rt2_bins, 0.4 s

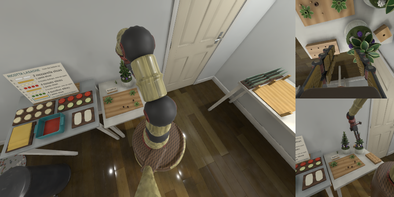R 448 -369 283, -19 -23 -95, 68 -74 4, 47. Base. Camera 13 131 959, 27 -43 -86, -84 -54 0

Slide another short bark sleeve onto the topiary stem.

0 124 187 76 143 109 73 201 128 128 128
